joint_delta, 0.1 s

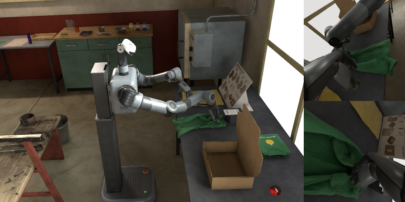R joints 64 5 -50 47 43 -67 -31, 702 24 30, 19 -44 -87, 34 87 -36, 0, tips 16 33 124, 24 48 124, 6 49 125, -13 47 121. L joints 13 50 -15 133 58 -79 4, 488 166 144, 0 0 -100, -70 71 0, 37, tips 17 -20 124, 26 -73 125, 6 -73 124, -15 -73 121. Torso joints 633. Base. Camera 245 -1768 1210, -1 88 -48, 100 -2 -4

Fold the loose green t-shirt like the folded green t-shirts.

Rt504526489i500491495m500496496r500506501 L500500500500500500500501t500500500i500499500m500500500r500500500 B500500500
